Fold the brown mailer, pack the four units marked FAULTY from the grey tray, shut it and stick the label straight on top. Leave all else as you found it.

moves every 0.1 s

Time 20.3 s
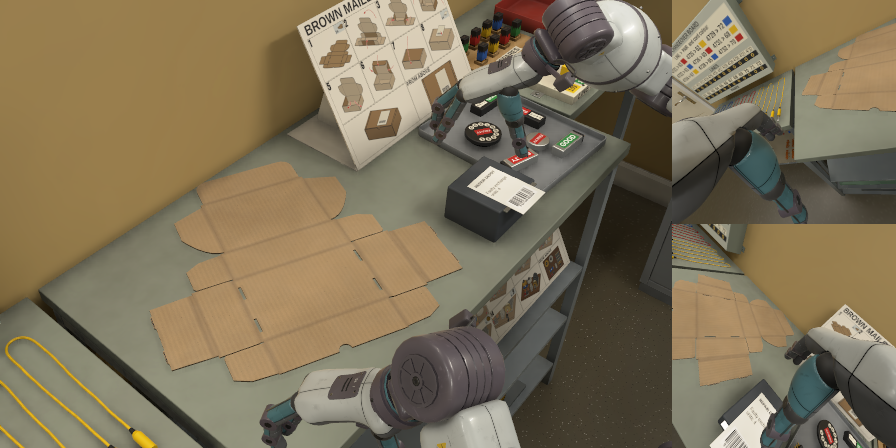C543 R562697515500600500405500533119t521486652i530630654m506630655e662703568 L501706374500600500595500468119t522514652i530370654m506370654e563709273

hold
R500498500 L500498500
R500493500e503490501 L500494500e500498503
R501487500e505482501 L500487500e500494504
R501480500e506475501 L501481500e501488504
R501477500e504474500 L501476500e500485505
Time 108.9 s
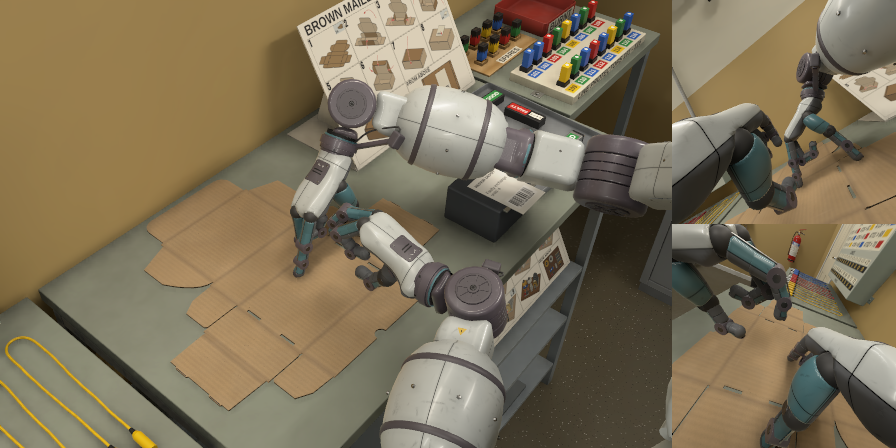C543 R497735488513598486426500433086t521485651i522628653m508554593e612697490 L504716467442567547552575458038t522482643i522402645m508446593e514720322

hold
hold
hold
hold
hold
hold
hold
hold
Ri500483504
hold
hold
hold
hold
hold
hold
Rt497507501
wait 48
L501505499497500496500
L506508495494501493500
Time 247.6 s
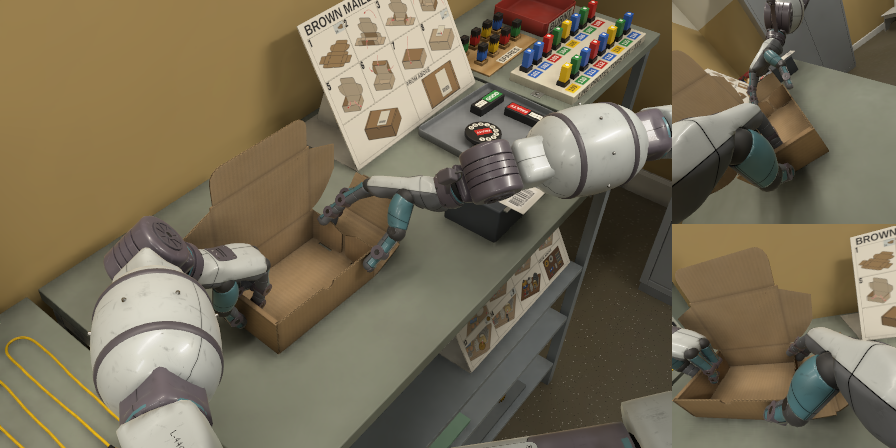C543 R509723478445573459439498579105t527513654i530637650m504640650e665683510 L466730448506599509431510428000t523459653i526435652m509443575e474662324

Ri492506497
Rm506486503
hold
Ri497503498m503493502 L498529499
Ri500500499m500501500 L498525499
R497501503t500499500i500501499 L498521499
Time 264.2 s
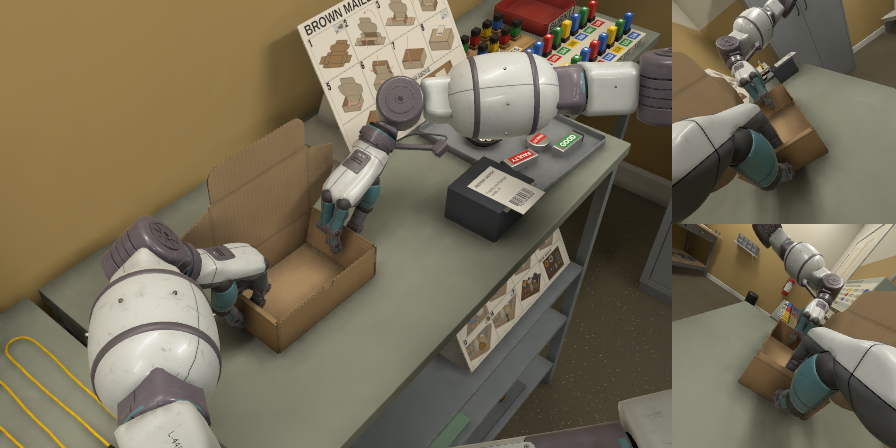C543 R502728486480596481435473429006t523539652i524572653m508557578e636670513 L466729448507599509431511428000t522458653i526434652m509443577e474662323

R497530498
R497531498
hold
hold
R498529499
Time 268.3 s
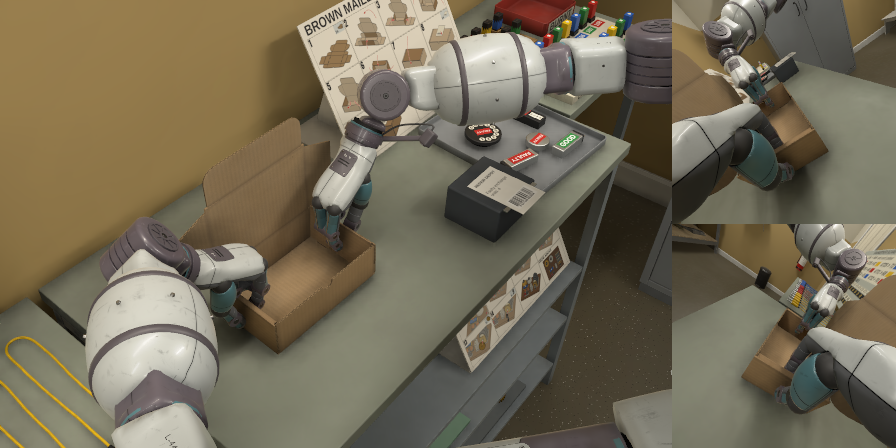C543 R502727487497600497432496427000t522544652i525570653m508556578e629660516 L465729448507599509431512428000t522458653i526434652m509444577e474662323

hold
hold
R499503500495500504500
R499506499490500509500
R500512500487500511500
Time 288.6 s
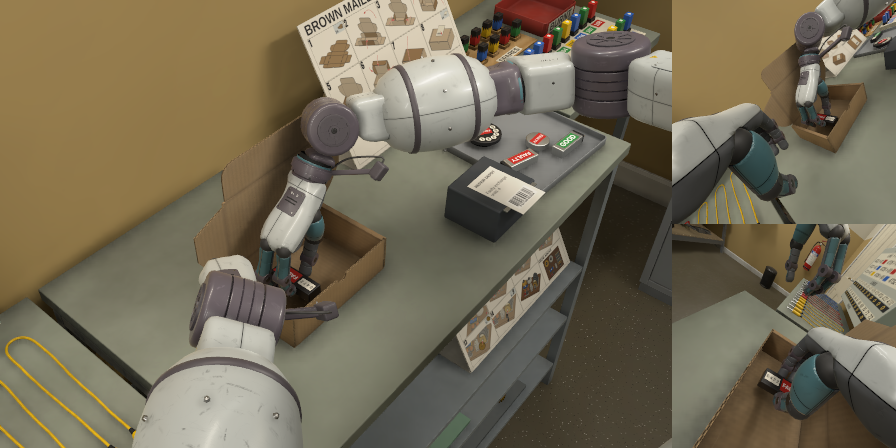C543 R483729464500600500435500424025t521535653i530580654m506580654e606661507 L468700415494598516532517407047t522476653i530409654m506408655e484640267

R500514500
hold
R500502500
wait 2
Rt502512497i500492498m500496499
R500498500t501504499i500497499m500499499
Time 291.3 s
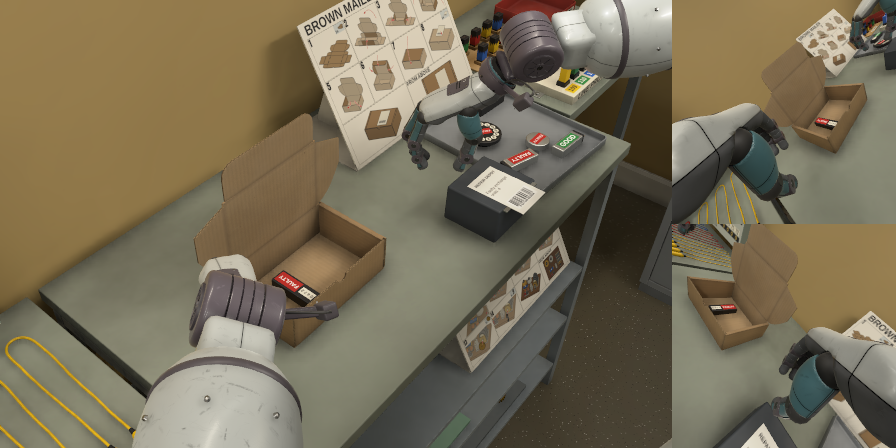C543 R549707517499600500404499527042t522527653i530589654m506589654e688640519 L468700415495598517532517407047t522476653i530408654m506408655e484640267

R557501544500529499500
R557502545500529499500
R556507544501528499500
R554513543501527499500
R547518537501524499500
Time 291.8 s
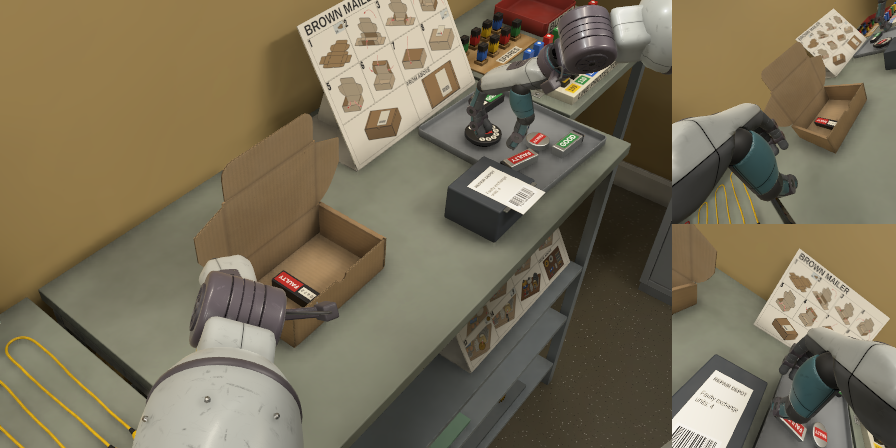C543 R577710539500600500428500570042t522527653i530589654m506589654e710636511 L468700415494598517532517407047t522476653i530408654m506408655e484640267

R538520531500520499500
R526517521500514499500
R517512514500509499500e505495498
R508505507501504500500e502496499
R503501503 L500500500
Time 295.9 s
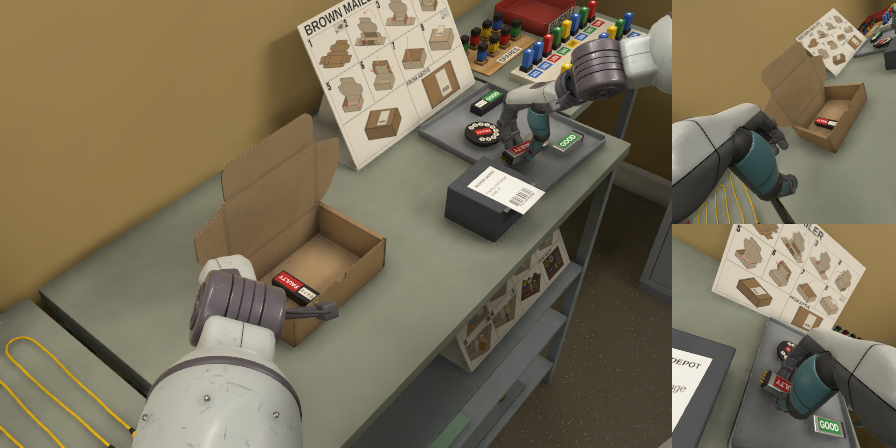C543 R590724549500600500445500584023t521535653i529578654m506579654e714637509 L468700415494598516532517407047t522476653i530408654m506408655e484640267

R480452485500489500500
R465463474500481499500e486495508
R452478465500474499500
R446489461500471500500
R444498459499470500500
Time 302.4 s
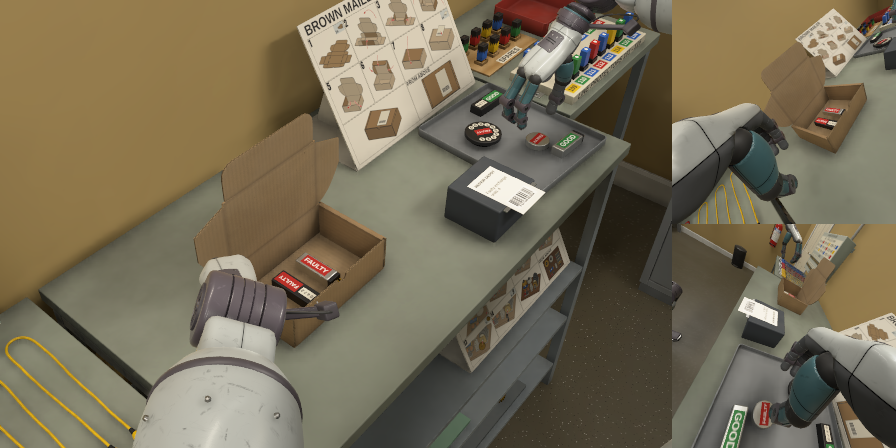C543 R599715563500600499414499449061t521517653i529598655m506598654e705639513 L468700415494598517532517407047t522476653i530408654m506408655e484640267

R520506516
R510503508
hold
R499500500500500500500
R499500500
hold
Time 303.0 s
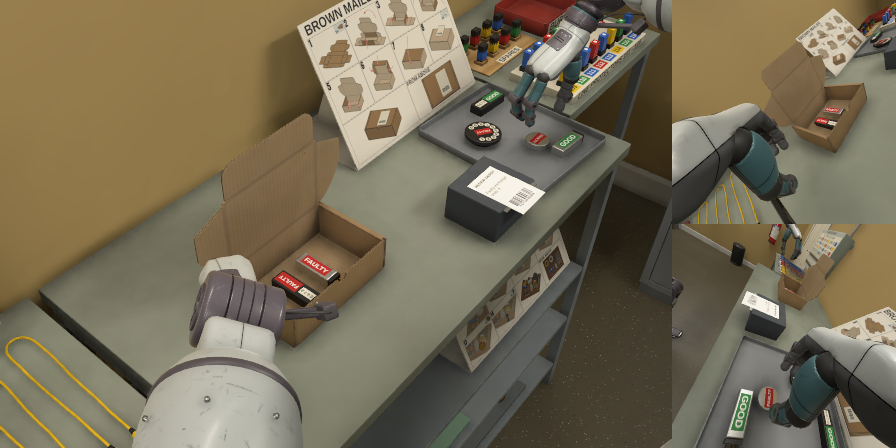C543 R603717566500600500413500450061t521517653i529599655m506598654e706639513 L468700415494598516532517407047t522476653i530408654m506408655e484640267

R500506500
R500515500
R500526500
R499533500
R499532500
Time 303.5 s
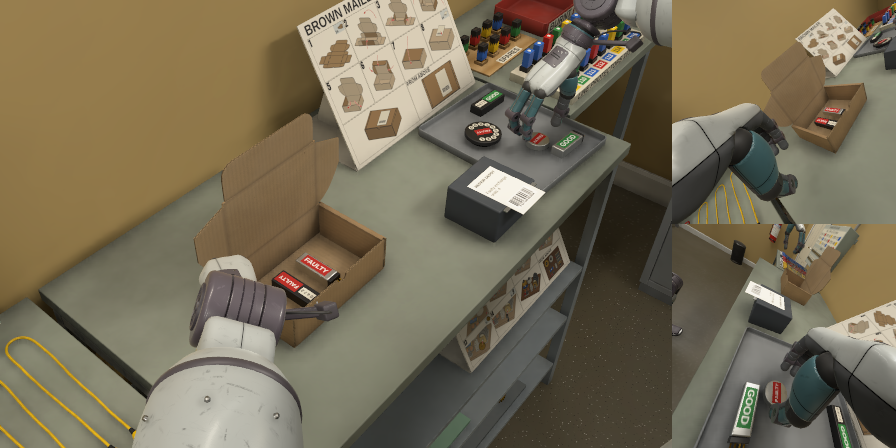C543 R603727566500600500413500450061t521517653i529599655m506598654e705642513 L468700415494598516532517407047t522476653i530408654m506408655e484640267

R499525500
R500515500
hold
hold
R500500500
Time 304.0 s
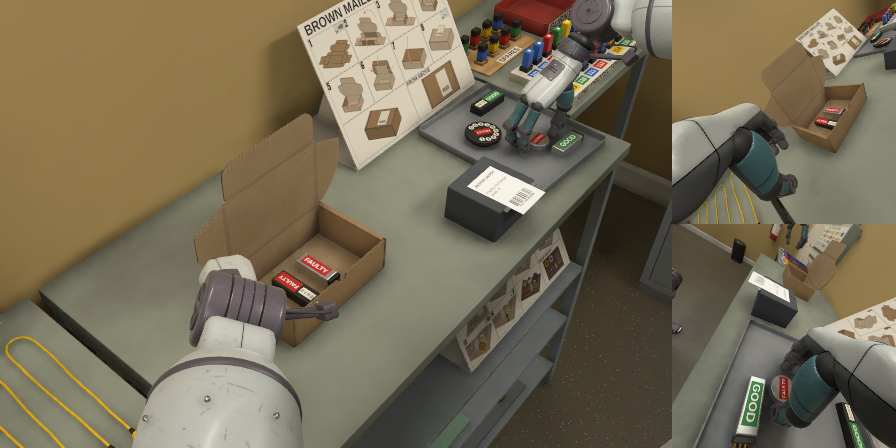C543 R603733566500600500413500450061t521517653i529599655m506598654e703645513 L468700415494598516532517407047t522476653i530408654m506408655e484640267

hold
hold
hold
Rt500505500i500497500m500497500
Rt500506500i500495500m500495500
Rm500495500
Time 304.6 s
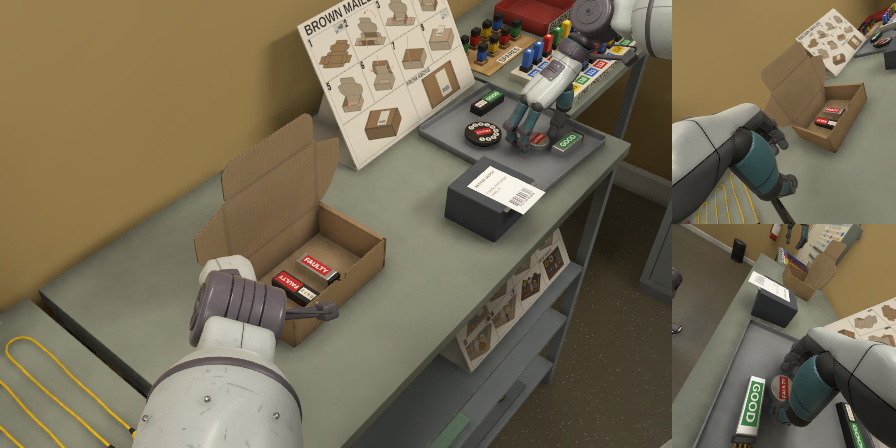C543 R603733566500600500413500450055t521520653i529596655m506596654e703645513 L468700415494598516532517407047t522476653i530408654m506408655e484640267

Rt500504500i500495500m500495500
Rt500503500i500495500m500495500
Rt500503500i500495500m500495500
Rt500503500i500495500m500495500
Rt500504500i500495500m500495500
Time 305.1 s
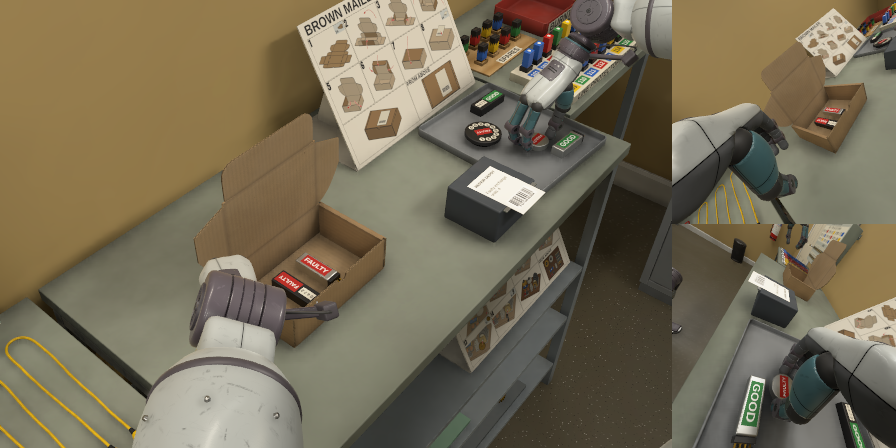C543 R603733566500600500413500450043t521525653i529589655m506588654e703645513 L468700415494598516532517407047t522476653i530408654m506408655e484640267

Rt500499500i501500500m500495500
Rm500499500
Rt500507499i500495499m500499499
Rt501515498i500491498m500498499
Rt501519496i499488497m500495498
hold
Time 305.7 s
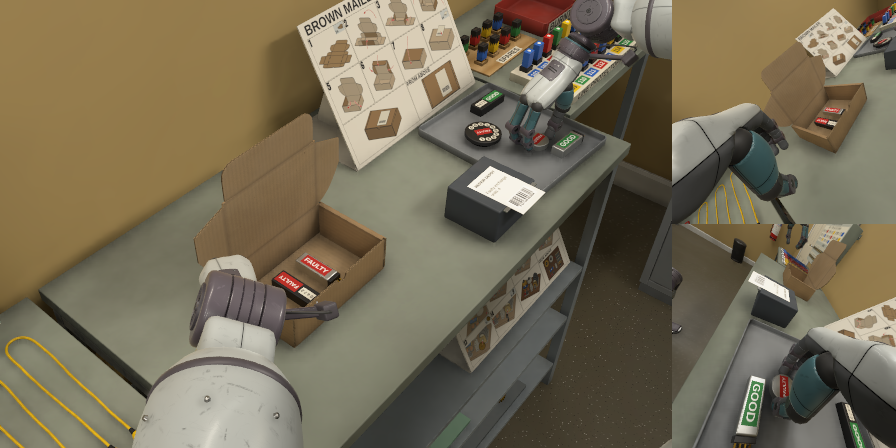C543 R603733566500600500413500450039t521527653i530587654m506585654e703645513 L468700415494598516532517407047t522476653i530408654m506408655e484640267

R500493500t502517497i500488498m500494499
R500481500
R498465499500501500500e507485499
R496451496500502500500
R484450487500506500500
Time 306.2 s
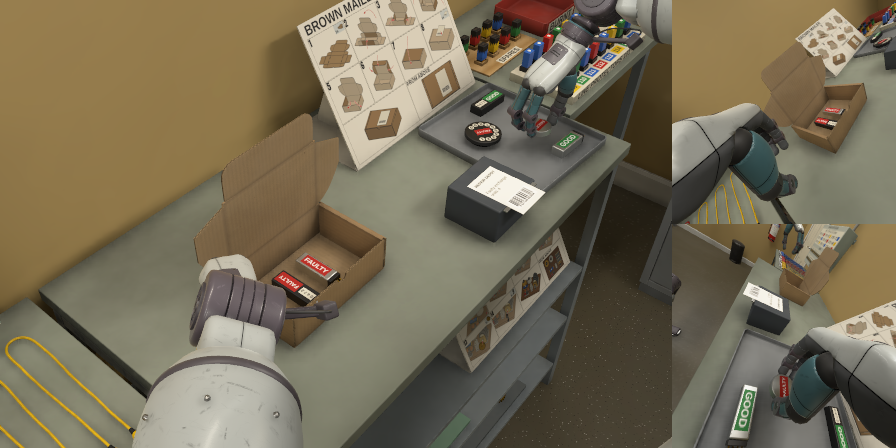C543 R602721566500600500413500451038t521527653i531586655m505585655e706640513 L468700415494598516532517407047t522476653i530408654m506408655e484640267

R468462473500511499500
R452478461500515499500
R445487456500518500500
R443493454500519501500e492498504
R443496453500520501500e487499506
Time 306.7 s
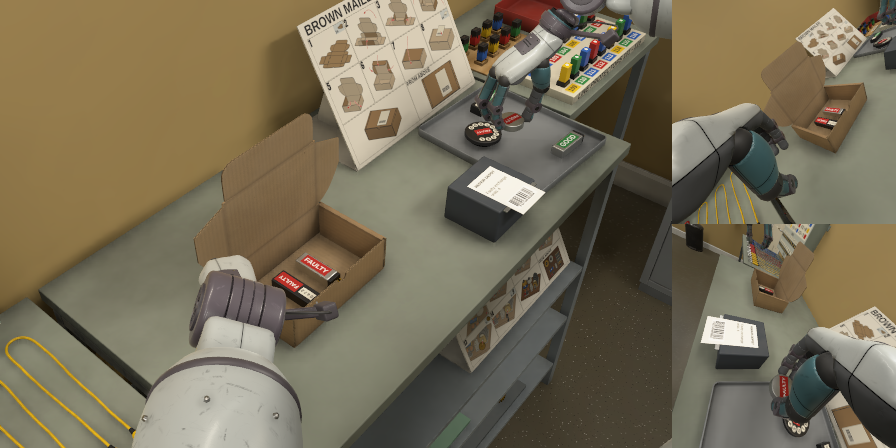C543 R580709548501600500403501475038t521527653i531586655m505585655e706638513 L468700415495598516532517407047t522476653i530408654m506408655e484640267

R442498453500520501500e479502509
R442500453500520501500e471505511
R442502453500519501500
R442503454500519501500
R442504454500519501500
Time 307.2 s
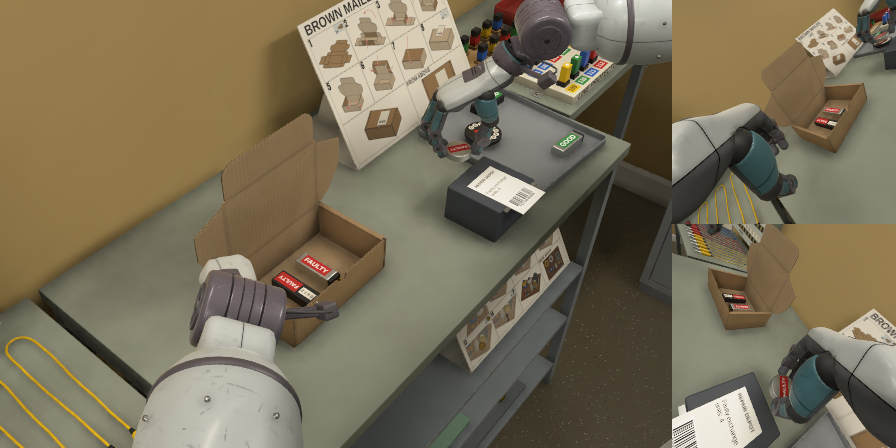C543 R552709524500600499400500509038t521527653i531586655m505585655e691640518 L468700415494598516532517407047t522476653i530408654m506408655e484640267

R442505453501520500500
R442505453501520500500e437517509
R441505453501520500500e431518506
R441504454501519500500e426519501
R442505453501519500500e421521496
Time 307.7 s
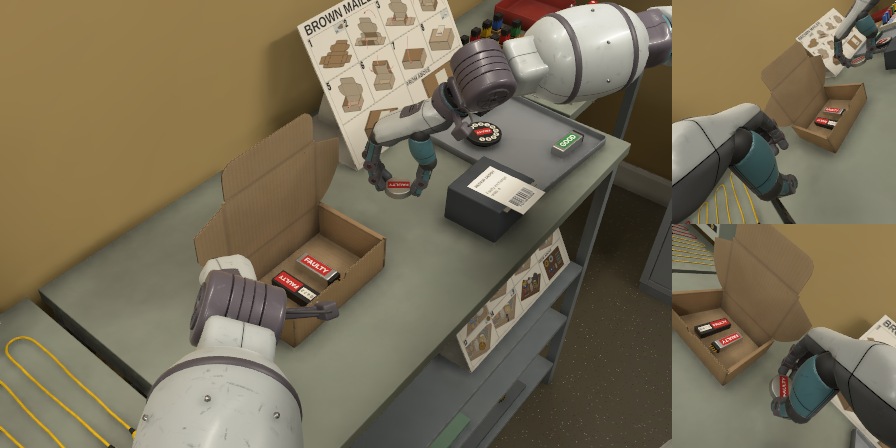C543 R524711501500600499409501541038t521527653i531586655m505585655e659649522 L468700415494599516532517407047t522476653i530408654m506408655e484640267

R445504456501519500500e422520491
R451505460501517500500e428517488
R460503469501513500500e442512487
R473502478501509500500e459508489
R485501488501506500500e476504493
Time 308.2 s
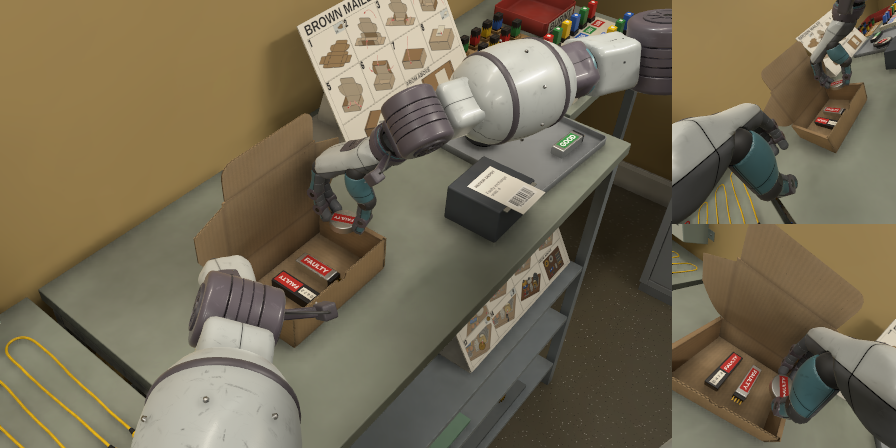C543 R502712483500600499422501563038t521527653i531586655m505585655e628656516 L468700415494598516533517407047t522476653i530408654m506408655e484640267

R494501495
hold
hold
hold
R500509500
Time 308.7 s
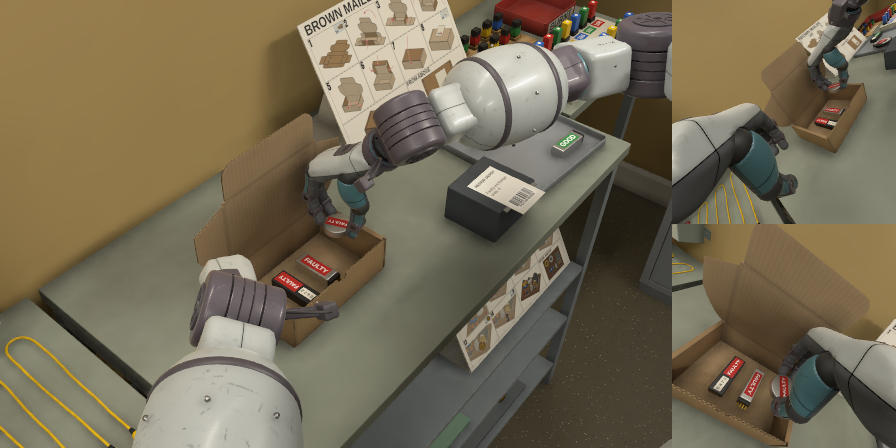C543 R500712482500600500424500565038t521527653i531586655m505585655e625657515 L468700415494598516532517407047t522476653i530408654m506408655e484640267

R500519500
R500530500
R500534500
R500534500e501514496
R500530499e501511496
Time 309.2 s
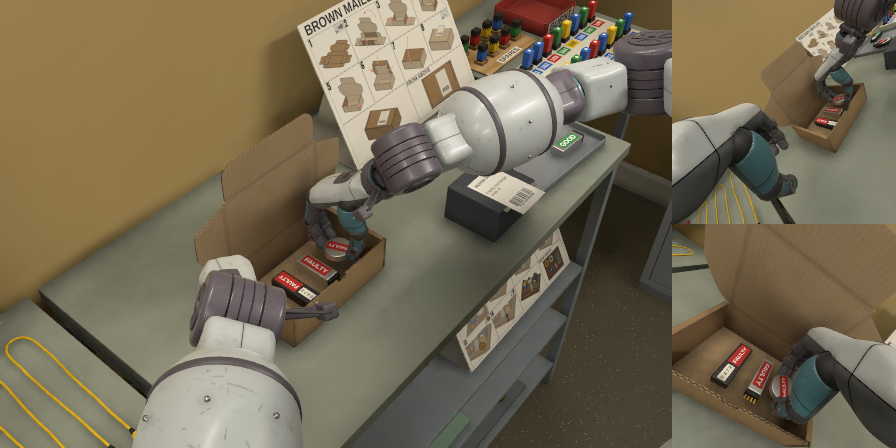C543 R500727482500600500424501565038t521527653i531586655m505585655e626664513 L468700415494598516532517407047t522476653i530408654m506408655e484640267

R499521500e500508497
R500515500
R501508500
hold
R500499500
hold
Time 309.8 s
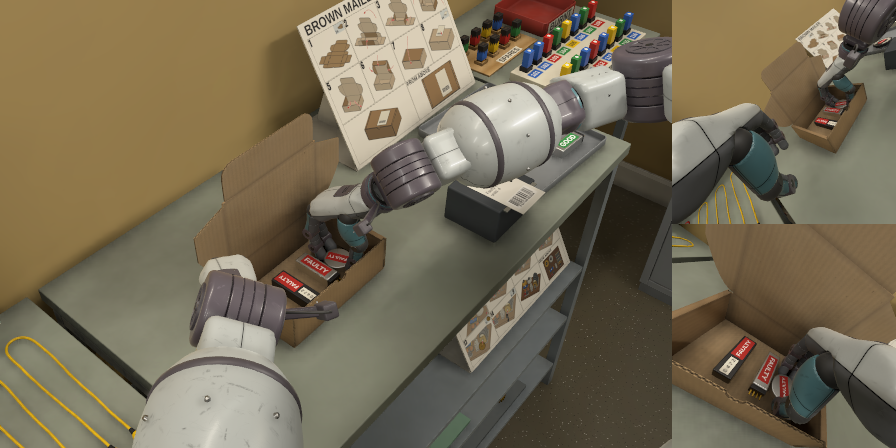C543 R500733482500600500424500565038t521527653i531586655m505585655e626666513 L468700415494598516532517407047t522476653i530408654m506408655e484640267

hold
Rt501509499i499494499m501497499
R500499500t499500500i500499500m500499500
R500498500t500499500i500501500m500501500
R500495500
R500487500i500501500m500501500
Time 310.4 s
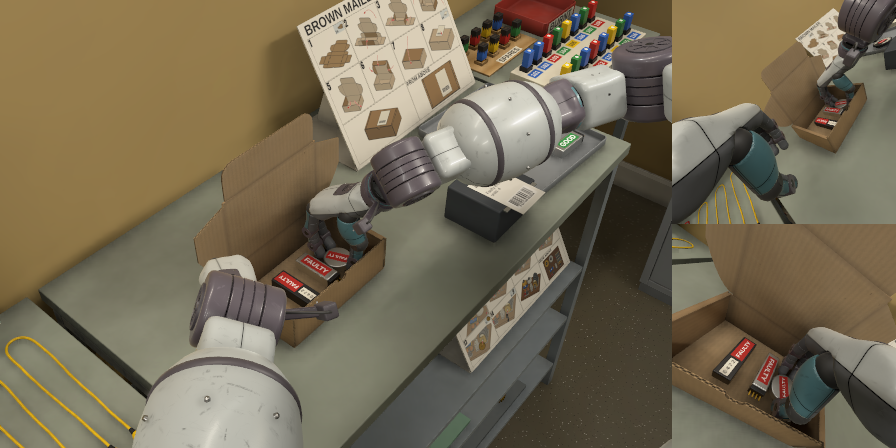C543 R500731482500600500424500565042t521524653i531588655m505586655e626666513 L468700415494598516532517407047t522476653i530408654m506408655e484640267

R500476500t500499500i500501500m500502500
R500460500t500496500i500505500m500505500e499480506
R502450501500499500500t500493500i500509500m500510500e500474508
R510448508500495500500t500491500i499510500m500512500e514472512
R523460517500490499500t500490500i499510500m500512500e532476514
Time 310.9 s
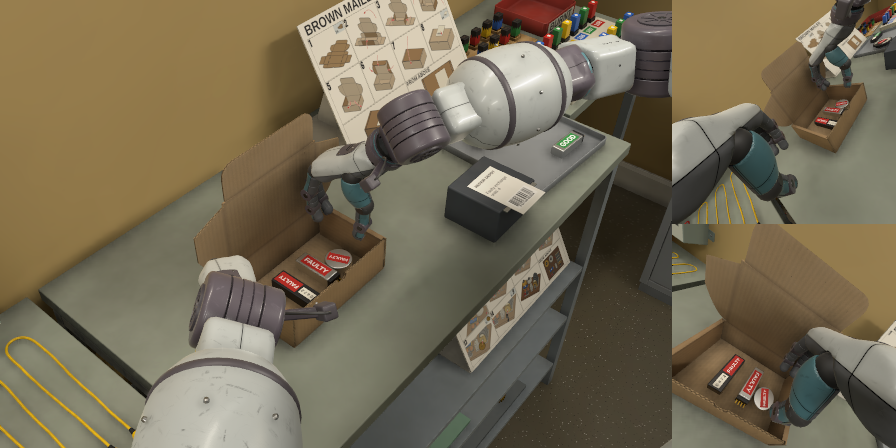C543 R502711483500600500421500562061t521517653i530598655m505598655e627657516 L468700414495598517533517407047t522476653i530408654m506408655e484640267

R539479530500483500500t500489500i500510500m500511500e558480516
R550495539499477500500t500489500i500511500m501510500e575483514
R556507546499474500500t500490500i500510500m501510500e583486510
R554507549499473500500t500495500e578484504
R550508550499473500500e568484500
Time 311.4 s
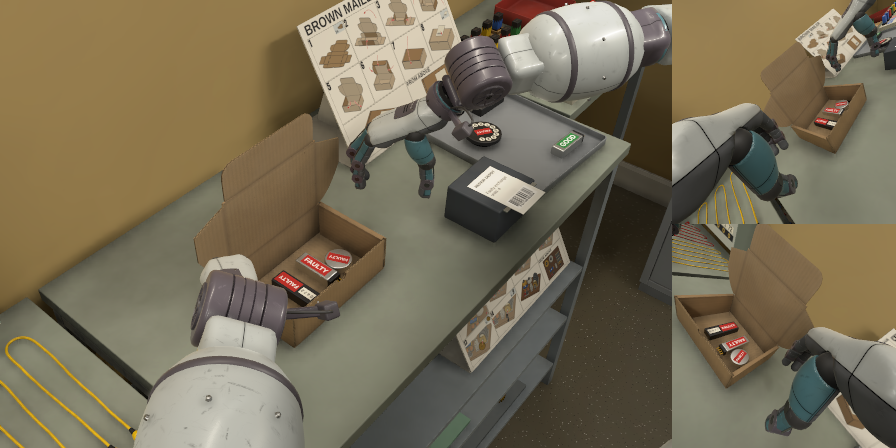C543 R526709504500600501403500525089t521503653i530612655m506613655e660648522 L468700415494598517532517407047t522476653i530408654m506408655e484640267

R545507552499473500500e555481498
R541507551498475500500e542484497
R537505551499476500500e531490496
R536506550499477500500e522496496
R536507551499477500500
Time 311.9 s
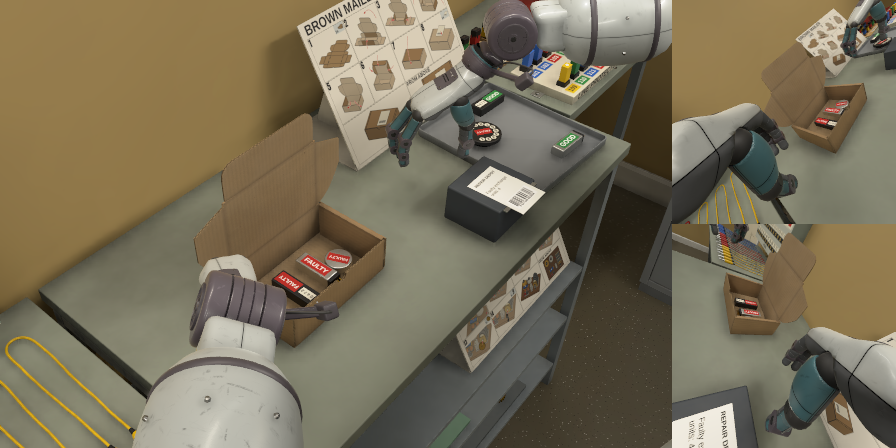C543 R546712528500600500401500483090t521503653i530613655m506613655e681642521 L468700415494598517532517407047t522476653i530408654m506408655e484640267

R537507552499477500500
R539507554499475500500
R541507556500473500500
R541507558500473499500e485505502
R539507555500474499500e478503504
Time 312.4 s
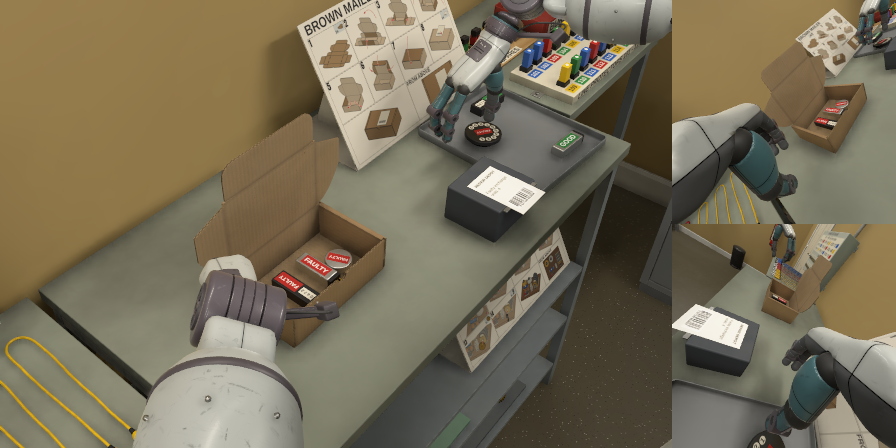C543 R565715556499600500418499443090t521503653i530613655m506613655e681645520 L468700415494598516532517407047t522476653i530408654m506408655e484640267

R535506549500477499500e475503504
R529506539500481499500e475504504
R520503528501487498500
R513503518501492498500
hold
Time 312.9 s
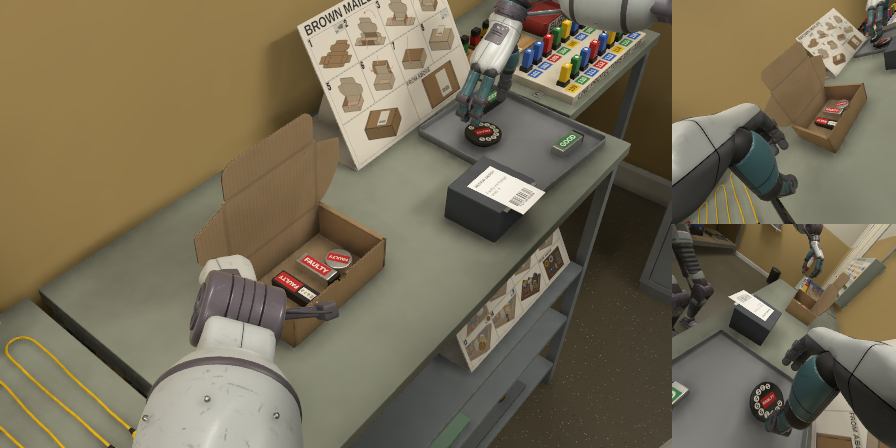C543 R576716571499600499435498424090t521503653i530613655m506613655e672647521 L468700415494598516532517407047t522476653i530408654m506408655e484640267

R502501503
hold
hold
R500511500
R499521501
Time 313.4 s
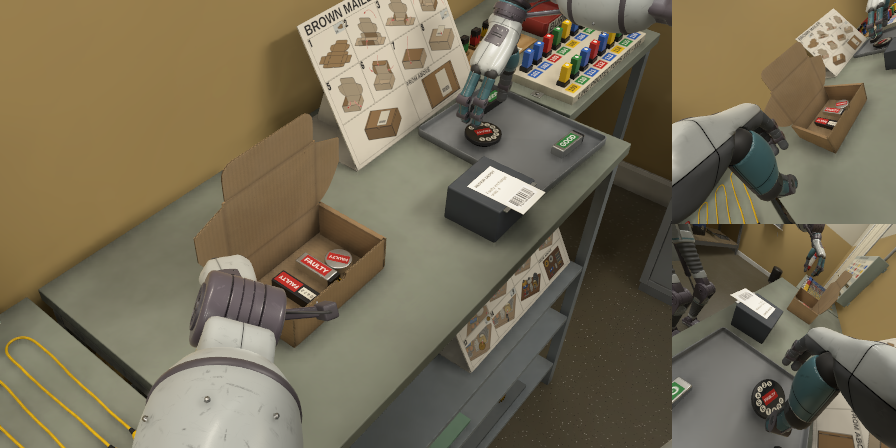C543 R576719572500600500435500424090t521503653i530613655m506613655e670647521 L468700415494598517532517407047t522476653i530408654m506408655e484640267

R499532501
R499533502
R499529501
R500520500e495505499
R500510500
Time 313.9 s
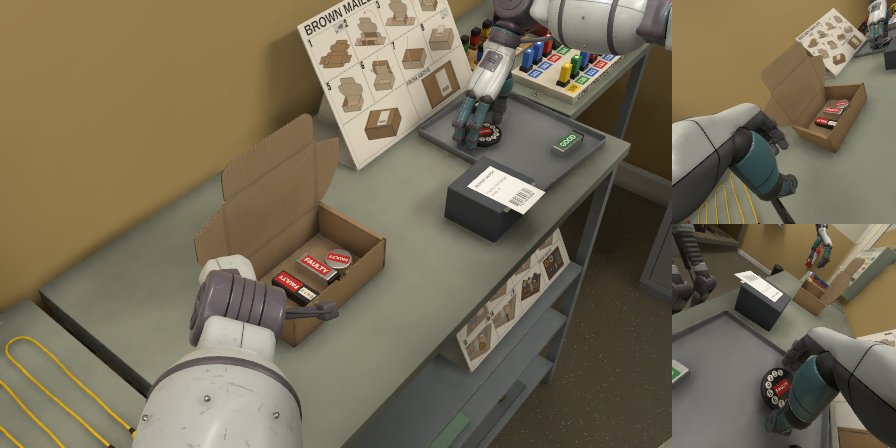C543 R576732572500600499435499424090t521503653i530613655m506613655e667653521 L468700415494598516532517407047t522476653i530408654m506408655e484640267

hold
hold
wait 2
Rt500503500i500499500m500497500
Rt500504500i500498500m500495500
Rt500504500
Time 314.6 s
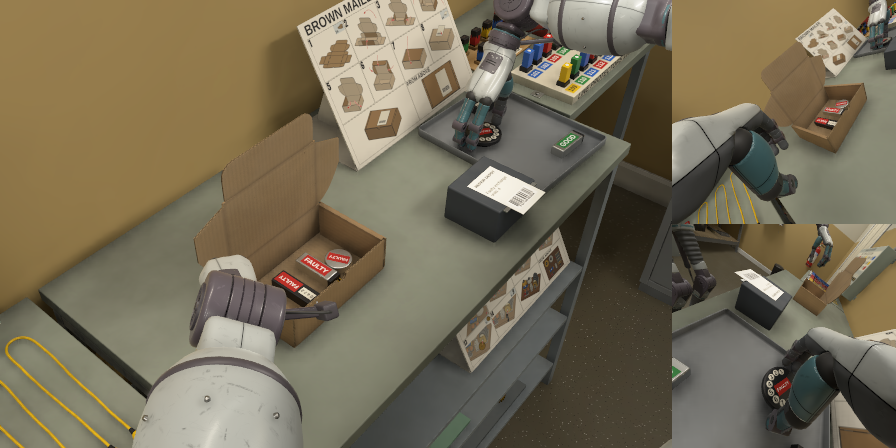C543 R576732572500600500435500424086t521505653i530612655m506610655e666653521 L468700415494598516532517407047t522476653i530408654m506408655e484640267

Rt500504500i500498500m500495500
Rt500504500i500498500m500495500
Rt500504500i500498500m499495500
Rt500504500i500498500m499495500
Rt500504500i500497500m500494500
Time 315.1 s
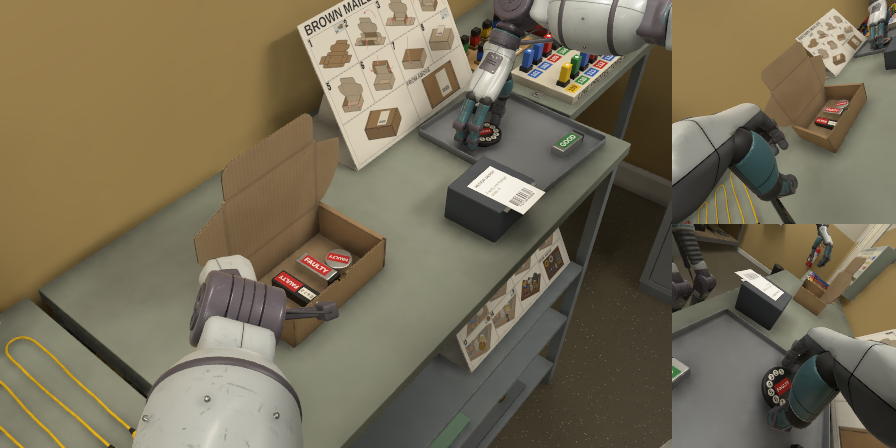C543 R576732572500600500435500424075t521510653i530609655m506603655e666653521 L468700415494598516532517407047t522476653i530408654m506408655e484640267

Rt500504500m500494500
Rt500499500i500498500m500499500
Ri500497499m500500499
hold
Ri500496500
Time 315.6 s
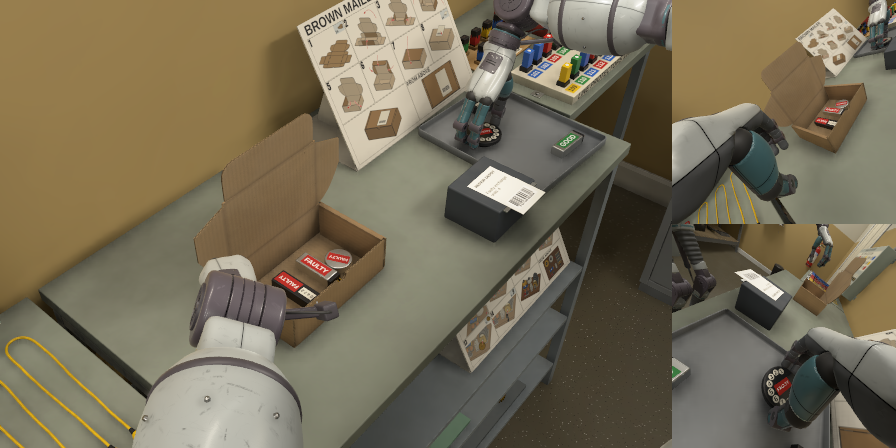C543 R576732572500600500435500424071t521510653i530604654m506601654e666653521 L468700415494598516532517407047t522476653i530408654m506408655e484640267

Ri500495500
Ri500495500
Rt500503500i500499500m500499500
Rt501511500i500496500m500497500
Rt501518499i500491499m500495499
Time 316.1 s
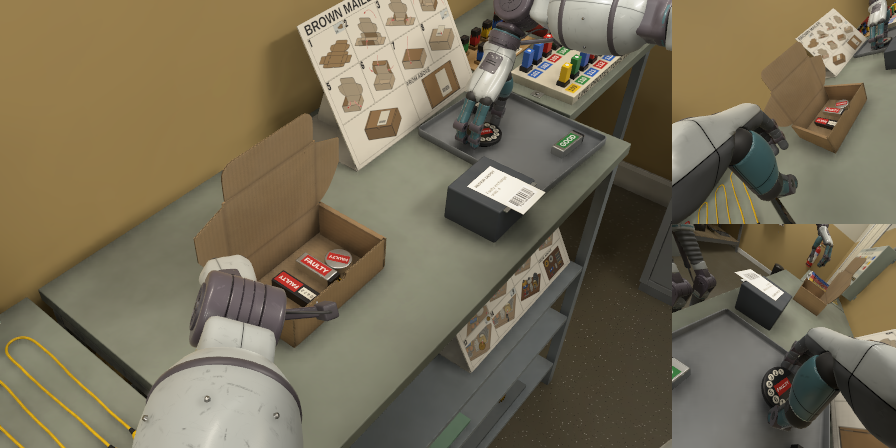C543 R576732572500600500435500424068t521512653i530601655m506599654e666653521 L468700415494598516532517407047t522476653i530408654m506408655e484640267

R500493500t501518498i500489499m500495499
R500481500t501519498i500487499m500493499
R499465498m500492499
R496451494
R485451482e508481503
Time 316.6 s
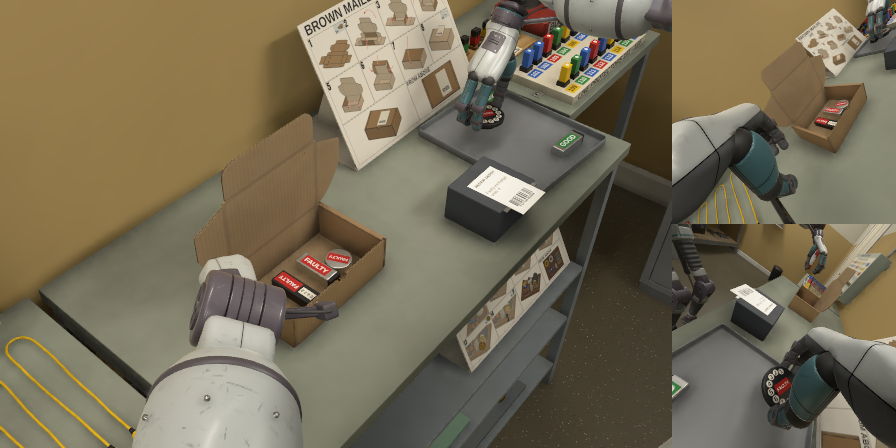C543 R575718571500600500435500424066t522513653i530601655m505599654e670649521 L468700415494598516532517407047t522476653i530408654m506408655e484640267

R470466465e504486502
R458485451e498496501
R452496445e491502501
R451500444e486503501
R451500444e480503502
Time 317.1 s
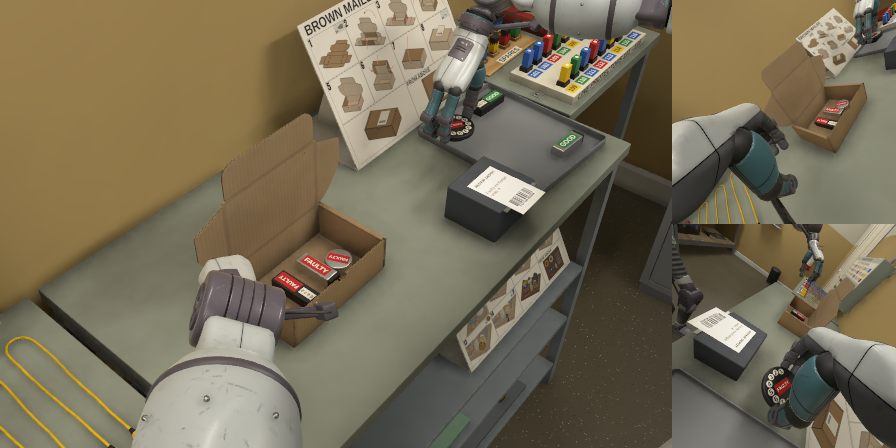C543 R554712546500600500435500424066t522513653i530601655m505598654e668646522 L468700415494598516532517407047t522476653i530408654m506408655e484640267

R452500443e478505501
R451500443e474505501
R451500443e471505500
R451501444500500500500e468506499
R452500444e464505498
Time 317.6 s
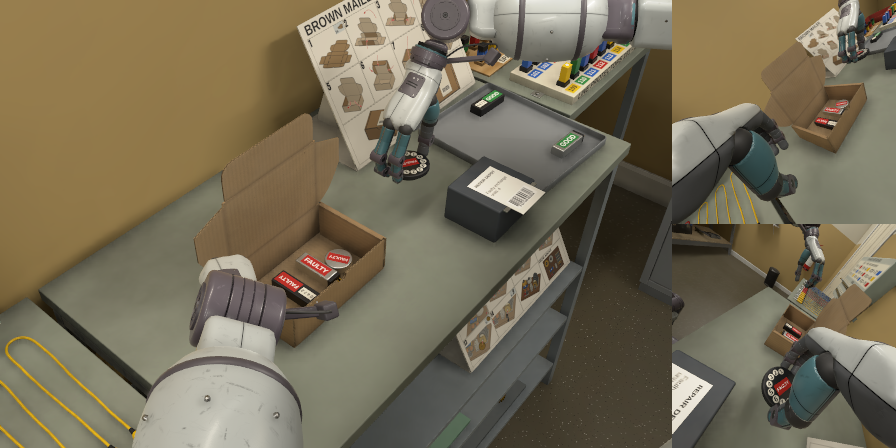C543 R530712518501600500435501424066t522513653i530601655m505598654e654648522 L468700415494598516532517407047t522476653i530408654m506408655e484640267

R452500444e461504497
R452500443e459503496
R451500443e456504494
R452501443e454504492
R451499445e452503489
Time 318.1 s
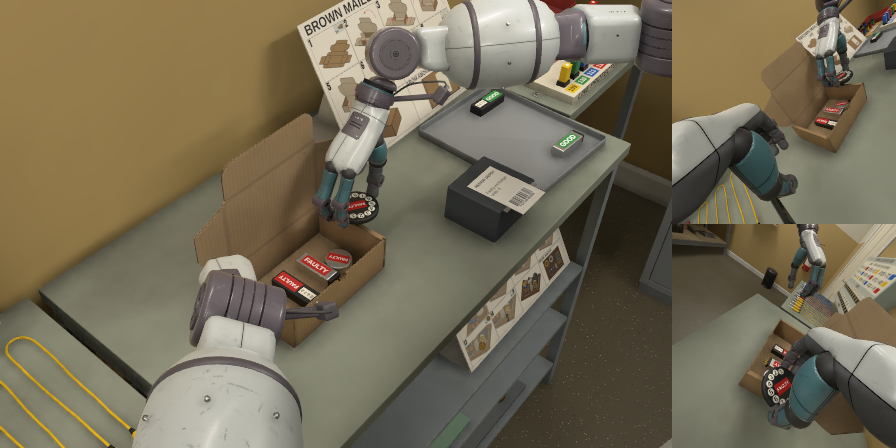C543 R506712489501600500435500424066t522513653i530601655m505598654e633649519 L468700415494598516532517407047t522476653i530408654m506408655e484640267

R455500447e453501488
R459500452e457502487
R468500462e466502488
R477500474e476502491
R487500486e487500495
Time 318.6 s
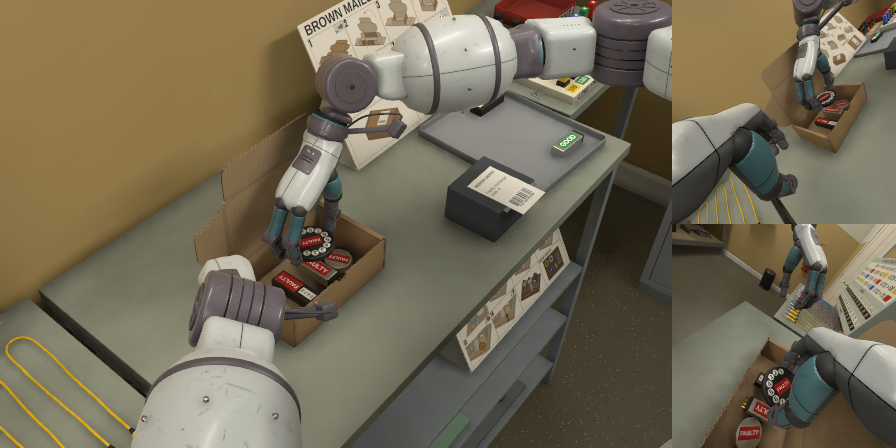C543 R489712470500600500435500424066t522513653i530601655m505598654e613650513 L468700415494598516533517407047t522476653i530408654m506408655e484640267

R496501494
hold
hold
hold
R500510500
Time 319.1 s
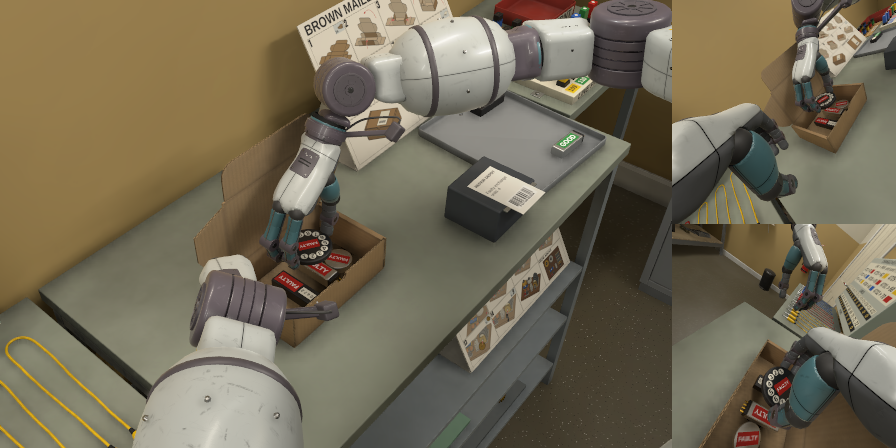C543 R488712469500600500435500424066t522513653i530601655m505598654e612650513 L468700415494598516532517407047t522476653i530408654m506408655e484640267

R500520500
R501530500
R500529500
R500525500
R500517500e499506498
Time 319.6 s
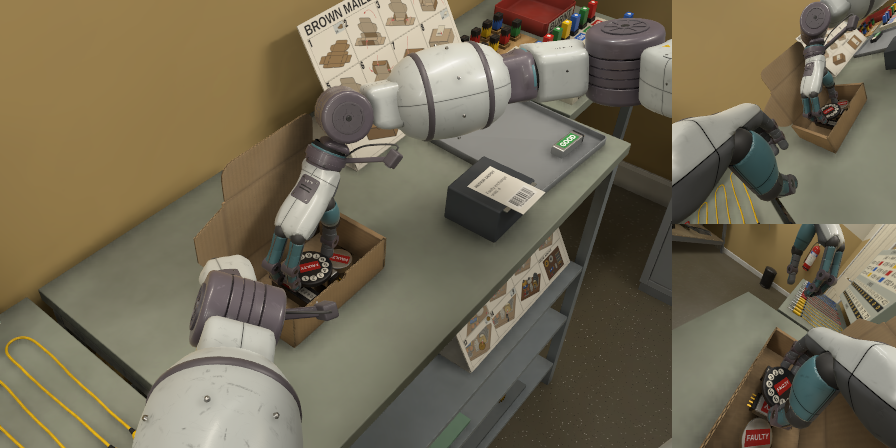C543 R488726469500600500435500424066t522513653i530601655m505598654e612657511 L468700415494598516532517407047t522476653i530408654m506408655e484640267

R500508500
hold
R501500500
hold
hold
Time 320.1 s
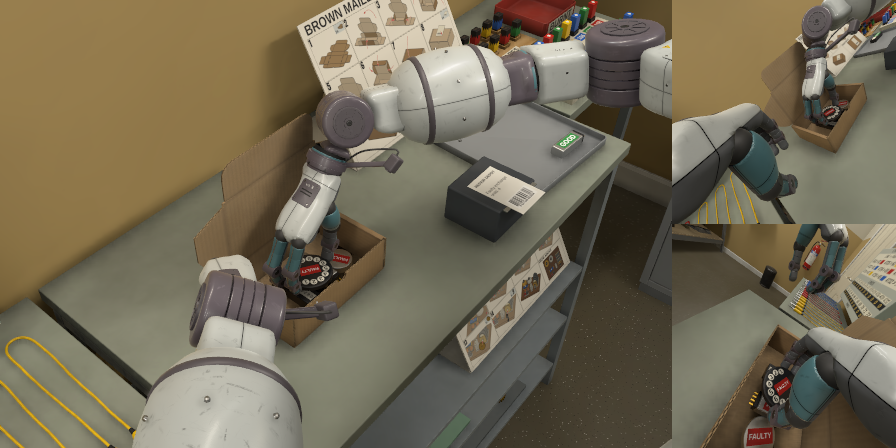C543 R489727469500600500435500424066t522513653i530601655m505598654e612657511 L468700415494598516532517407047t522476653i530408654m506408655e484640267

R500499500t500509500i499494500m501497500 L498497503500505501500
Rt500501500i500499500m500499500 L496494507500511503500
R500498500t500499500i500501500m500501500 L493490512500518505500
R500496500 L491489515500523506500
R500486500t501500500i500501500m500501500 L490486517501526507500e491493518
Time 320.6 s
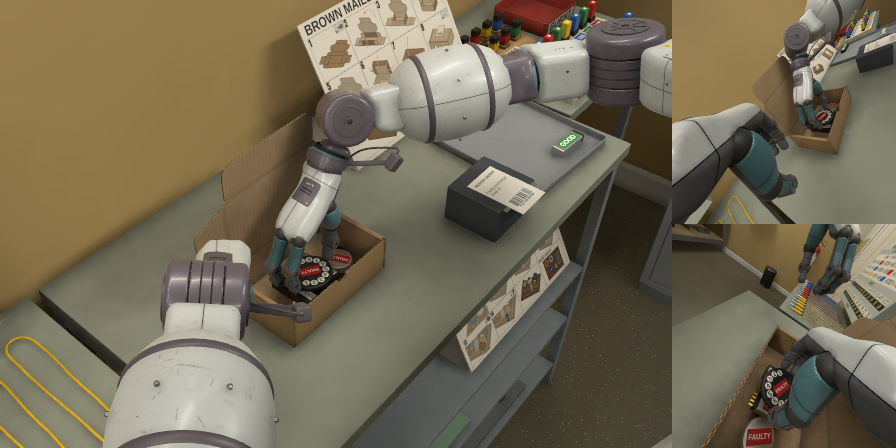C543 R489726469500600500435500424069t521511653i530602655m505600655e612657511 L465696420492598518506519402047t522476653i530408654m506408655e482639271

R500475500500499500500t500499500i500502500m500502500 L490486518502527507500
R500458501t500496500i500505500m500507500 L489485518502527508500
R502448503500497501500t500497500e502475507 L490486517501527507500
R509444513502489505500t500499500e510475509 L490486517501527507500
R517447524504480509500e517481510 L490486517501527507500
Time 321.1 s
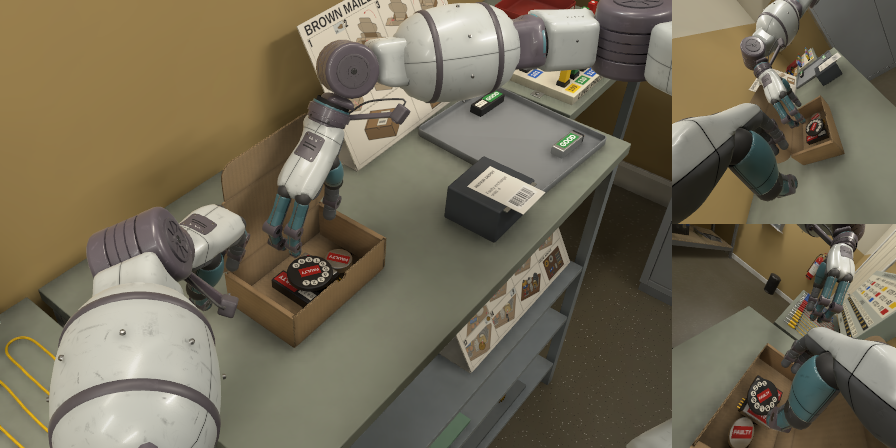C543 R491703472495600502443499418077t522509653i530607655m505606655e614648514 L460689428490596525458519411047t522476653i530408654m506408655e477639282

R523451533505473513500e523488510 L490486518501527508500
R525455536505469514500e521491509 L491486519501526508500
R520461543505468514500e515492506 L491487520501526508500
R513469549505469513500e506493503 L491489520500526508500
R502481551504474511500e494494499 L493492523500527508500
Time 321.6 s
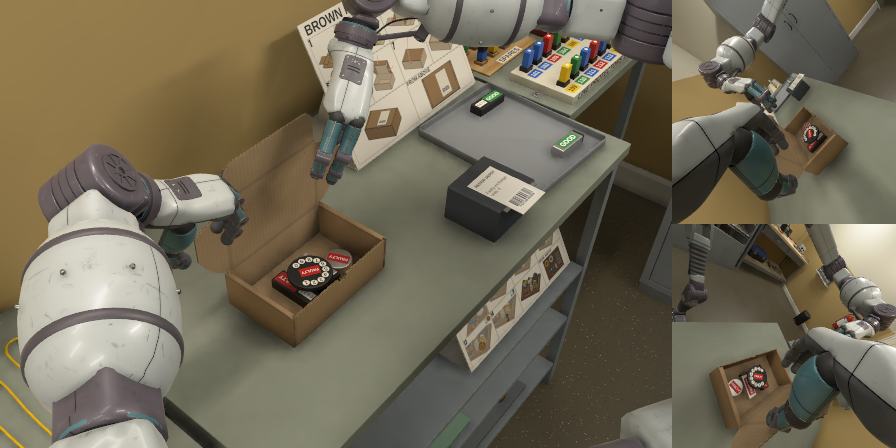C543 R499683492470595502491499400077t522509653i530607655m505607655e623643518 L455682438490594532421512440047t522476653i530408654m506408655e472641301

R495492549504479509500 L495495526500527507500
R492500537503485506500 L499499529500527507500
R493502525502490504500 L500501531500526508500
R497502512 L502502531500524508500e500495553
R499501505 L502501528500522507500e502493548
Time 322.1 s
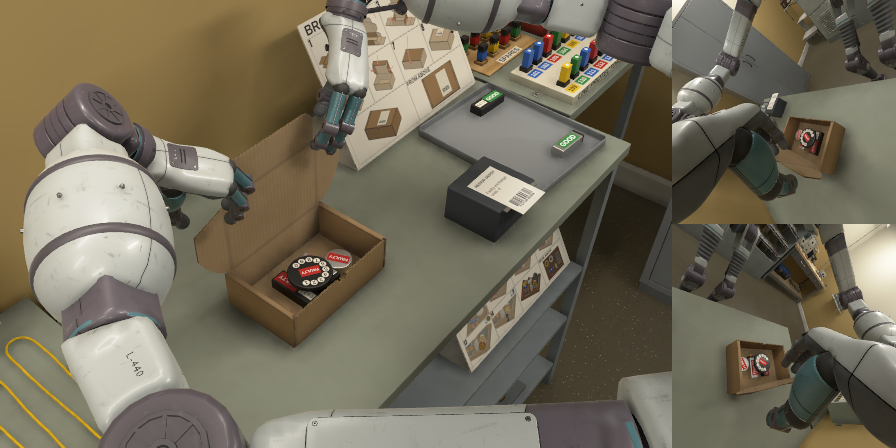C543 R496682506462592497510501401077t522509653i530607655m505607655e617642516 L455682453495593537402502480047t522476653i530408654m506408655e470642327

L502501521500517506500e503494536
R500500500501500500500 L502502513500511504500
R500500499 L500501506500505502500
hold
hold
